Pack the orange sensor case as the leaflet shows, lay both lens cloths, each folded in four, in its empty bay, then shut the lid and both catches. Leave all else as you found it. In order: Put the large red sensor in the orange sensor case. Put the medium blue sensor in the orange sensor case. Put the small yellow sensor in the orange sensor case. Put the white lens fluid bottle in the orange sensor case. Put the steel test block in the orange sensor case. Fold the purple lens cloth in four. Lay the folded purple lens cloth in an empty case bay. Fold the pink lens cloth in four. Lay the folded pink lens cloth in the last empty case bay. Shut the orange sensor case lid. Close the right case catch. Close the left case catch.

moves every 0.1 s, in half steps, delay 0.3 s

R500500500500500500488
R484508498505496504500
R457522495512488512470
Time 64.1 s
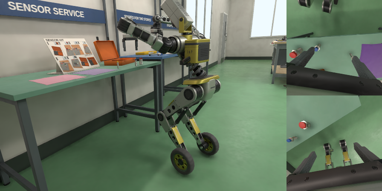C516 R536504682500600500579500562110e605462697 L476514636500600500421500438110e471471565

R424538490520478519500
R397548488528470527495
R381554485530466532500
R376554486529464536500e445518482
R392546488523470533500
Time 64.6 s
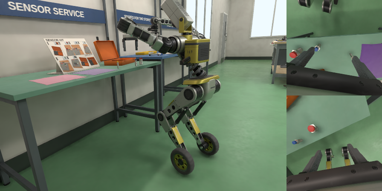C516 R524509681489599510571500570070e600463696 L476514636500600500421500438110e471471565

R422532489515478526500
R455518494508486516500
R481506499
hold
hold
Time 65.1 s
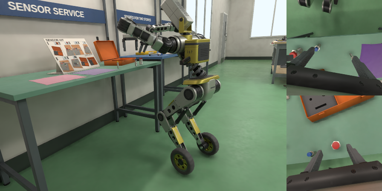C516 R498521678460589523550500586070e587468692 L476514636500600500421500438110e471471565

R499502502500500500494
R497516507
R495530513500500500489
R494542515
R493548517500500500493
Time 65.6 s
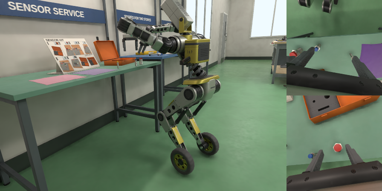C516 R496522678458588524549500587064e586469692 L476514636500600500421500438110e471471565

R495548513
R494542508500500500497
R497532503
R499522502
R500510500
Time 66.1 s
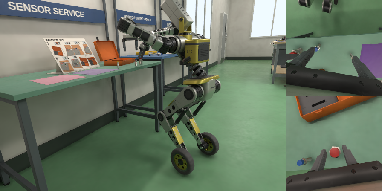C516 R495533681458588523549500587043e584474694 L476514636500600500421500438110e471471565

hold
hold
R500504500501500498496
hold
hold
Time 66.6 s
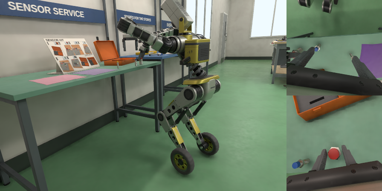C516 R494537682458588523549500587043e584476695 L476514636500600500421500438110e471471565

R501506503500500500460
hold
hold
hold
hold
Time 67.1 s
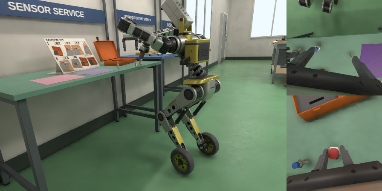C516 R495537682458588523549501587033e584476695 L476514636500600500421500438110e471471565

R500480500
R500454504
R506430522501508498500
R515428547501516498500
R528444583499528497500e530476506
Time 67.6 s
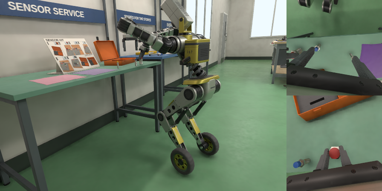C516 R494534682458588523549500587028e584476695 L476514636500600500421500438110e471471565

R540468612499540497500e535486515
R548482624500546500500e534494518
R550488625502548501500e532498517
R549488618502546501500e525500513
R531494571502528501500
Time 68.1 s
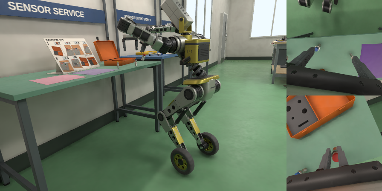C516 R502520702467589532569500573004e590470696 L476514636500600500421500438110e471471565

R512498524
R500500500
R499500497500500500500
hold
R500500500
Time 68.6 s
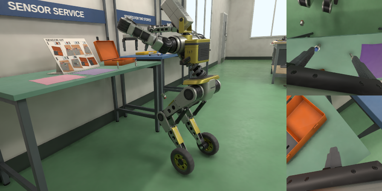C516 R510518721475588540585500553000e596470699 L476514636500600500421500438110e471471565

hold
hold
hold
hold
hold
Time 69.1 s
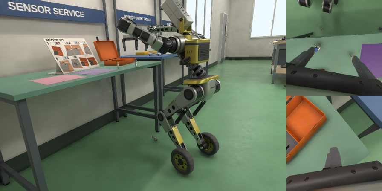C516 R510518721475588540585500552000e596470699 L476514636500600500421500438110e471471565

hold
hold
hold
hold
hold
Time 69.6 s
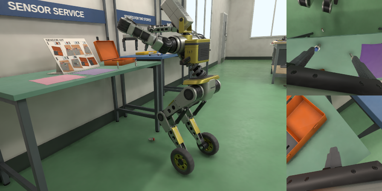C516 R510518721475588540585500552000e596470699 L476514636500600500421500438110e471471565

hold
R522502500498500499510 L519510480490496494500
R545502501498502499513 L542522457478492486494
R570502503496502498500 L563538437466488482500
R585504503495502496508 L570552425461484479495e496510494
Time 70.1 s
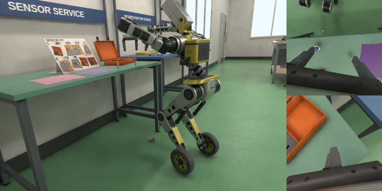C516 R510518721475588540585500553000e596470699 L476514636500600499422500438110e471471565

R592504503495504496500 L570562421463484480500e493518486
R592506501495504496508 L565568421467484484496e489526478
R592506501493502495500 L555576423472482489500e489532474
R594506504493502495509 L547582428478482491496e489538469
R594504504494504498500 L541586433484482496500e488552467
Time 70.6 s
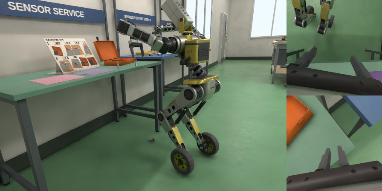C516 R531519721478590538586500550029e613469704 L493527617518594470429491430095e470474563

R592504501494504498508 L533592436487482499496e487566462
R592506501493502495500 L525596439490480504500e490576457
R592506503493502495508 L519598443492480508496e496578453
R594504504493504495500 L513602447495478511500e504572454
R594504502493504495509 L508604449496478514496e509568452
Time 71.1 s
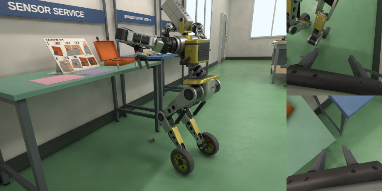C516 R554521722481592534587501548046e636472705 L503548600528587459440482422087e467486555

R592504503495504496500 L503606451499476517500e515556454
R592506503495502496507 L498606452499474519496
R590506503495502496500 L494608456500472522500
R579504502495502496500 L489608459499472523496e514530478
R547502502497502497500 L486610460500470526500e511534483
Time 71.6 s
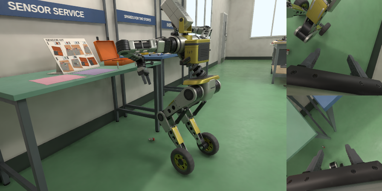C516 R581522722485594529589500546070e658481701 L507579584526588461463472411075e468505543

R516500502 L484610461500466526500e503526499
R502500501 L483610463500466526500e498528510
L480610464501464529500e498536516
L480610464501462529500
L475610466501460529500
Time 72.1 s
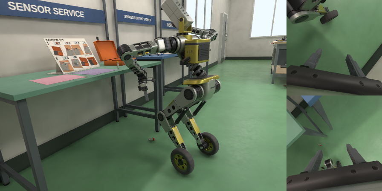C516 R594523722487595527589500545070e670490696 L503609573517593467497467406071e470513539

L474610468501456529500
L474608468503454529500
L474608470502452531500
L471608471504450532500
L470608473506446533500
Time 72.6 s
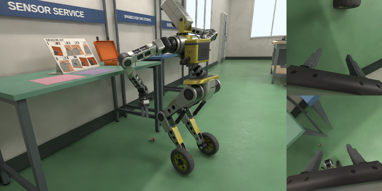C516 R595523722487595527589500545070e670490696 L498636565505595471535471411071e470526546

L472604473509446532500
L480580481508456527500
L486550488507470520500
L491524496504484510500
hold
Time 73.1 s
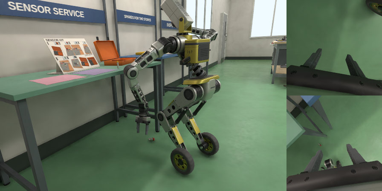C516 R594523722487595527589500545070e670490696 L490665557490596473578491438071e477546552

L500500500
hold
hold
R500506500 L500504500
R500514500e501512498 L500514500e497514507
R500524500e500524500 L500524500e495524507
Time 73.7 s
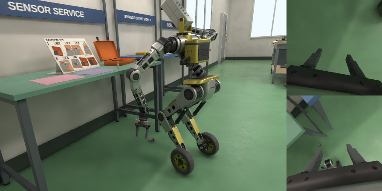C516 R594523722487595527589500545070e670490696 L488672555485596475586500450071e481551552

R500534500e500534500 L499534502e497534501
R500542500e500540500 L498542499e502542501
R500550500e502546501 L500550500e505548504
R500548500e502544501 L501548498e505546504
R500540500e500538500 L501540498e500540500
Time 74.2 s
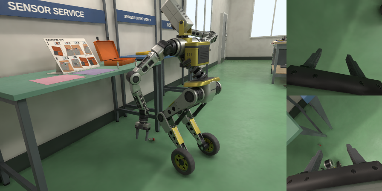C516 R595529722487596527589500545070e670495696 L488679555485596475586500449071e481556553

R500540500e500540500 L500540500e500540500
R500538500e500540500 L499538502e500540500
R500538500e500538500 L502538501e500538500
R500536500e500536500 L500536500e498538499
R500540500e500540500 L500540500e500540500
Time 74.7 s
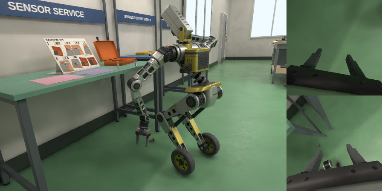C516 R595541722487596527589500545070e671506696 L488691555485596475586500449071e481568554

R500540500e500540500 L500540500e500540500
R500538500e500540500 L500538500e498540499
R500540500e500542500 L500540500e498540499
R500544500e500542500 L500542500e500544500
R500544500e500542500 L500544500e502544501
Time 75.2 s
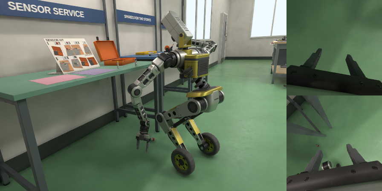C516 R595552722487595527589500545070e671517696 L488701555485596475586500449071e482579554

R500538500e500540500 L500540500e500540500
R500538500e500540500 L500538500e500540500
R500540500e500540500 L500538500e500540500
R500540500e500540500 L500540500e500540500
R500540500e500540500 L500540500e500540500
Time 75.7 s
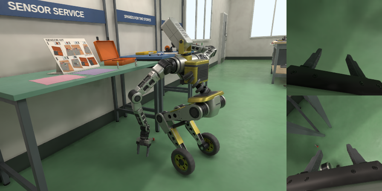C516 R595563722487595527589500545070e671528696 L488712555485596475586500449071e481590554

R500540500e500540500 L500540500e500540500
R500540500e500540500 L500540500e500540500
R500538500e500540500 L500538500e499540497
R500534500e498538499 L500534500e495536496
R500526500e497532501 L500526500e493528495
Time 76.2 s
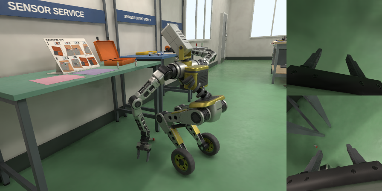C516 R595574722487595527589500545070e671539696 L488723555485596475586500449071e481601554

R500514500e497520501 L500516500e497518497
hold
hold
R500502500
hold
